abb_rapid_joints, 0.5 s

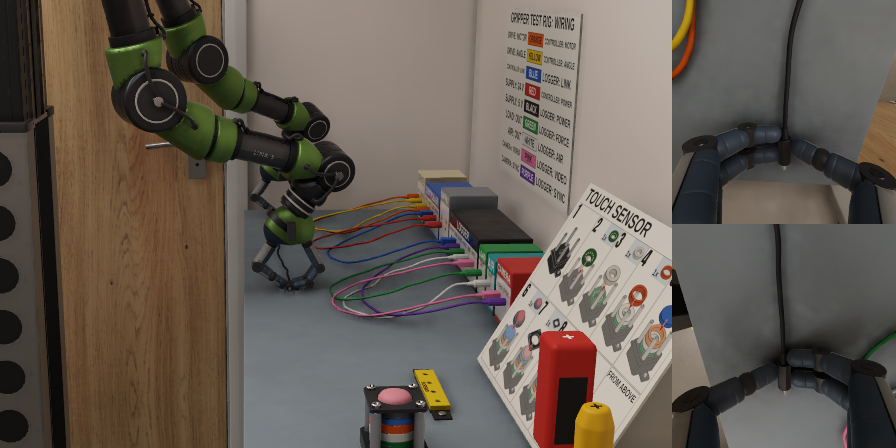R joints -20 5 69 13 -112 18, 376 -88 -2, 0 1 -100, 100 4 0, 9, tips 0 -14 127, 12 11 130, -12 13 130. L joints 36 18 51 -24 -102 -35, 380 491 -1, 0 1 -100, -100 2 0, 9, tips 0 14 128, 12 -11 130, -12 -12 130. Torso joints 840. Base. Camera 292 -1774 527, 10 97 -23, 100 -9 1
T_ROB_R: MoveAbsJ [-20.1,5.2,68.7,12.6,-111.8,18.3], vmax, fine, tool0;
T_ROB_R: g_MoveTo 8.8;
T_ROB_R: Set_thumb [0.0,-13.7,127.0];
T_ROB_R: Set_index [11.5,11.5,129.9];
T_ROB_R: Set_middle [-11.5,12.9,129.6];
T_ROB_L: MoveAbsJ [35.8,17.9,51.4,-23.7,-102.2,-35.1], vmax, fine, tool0;
T_ROB_L: g_MoveTo 8.8;
T_ROB_L: Set_thumb [0.0,14.4,127.6];
T_ROB_L: Set_index [11.5,-11.3,130.1];
T_ROB_L: Set_middle [-11.5,-11.8,130.2];
Set_torso [840.0];
Set_base [0.0,0.0,0.0];

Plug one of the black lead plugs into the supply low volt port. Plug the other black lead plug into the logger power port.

T_ROB_R: MoveAbsJ [-20.0,5.4,67.8,12.4,-111.1,18.0], vmax, fine, tool0;
T_ROB_R: g_MoveTo 0.0;
T_ROB_R: Set_thumb [0.0,-8.6,124.3];
T_ROB_R: Set_index [11.5,8.4,127.1];
T_ROB_R: Set_middle [-11.5,8.7,126.9];
T_ROB_L: MoveAbsJ [35.6,18.0,50.7,-23.5,-101.7,-34.8], vmax, fine, tool0;
T_ROB_L: g_MoveTo 0.0;
T_ROB_L: Set_thumb [0.0,8.5,124.6];
T_ROB_L: Set_index [11.5,-8.1,127.0];
T_ROB_L: Set_middle [-11.5,-7.5,127.2];
Set_torso [839.0];
Set_base [0.0,0.2,0.0];
